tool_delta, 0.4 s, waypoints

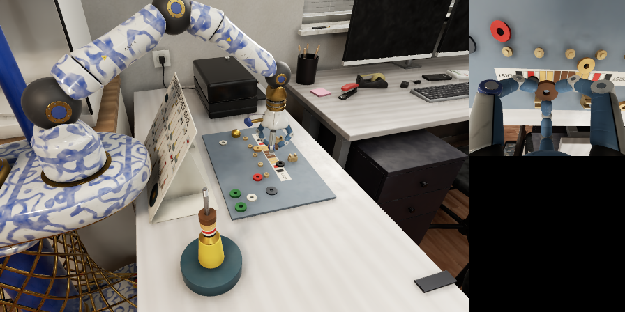R 124 545 823, 1 100 1, 22 -1 98, 30, tips 0 -24 132, 20 11 132, -19 11 132. Base. Camera 607, -1 57 82, 100 1 0

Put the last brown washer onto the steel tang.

R524375416501501508485t500503499i496498498m504498498 B500500500
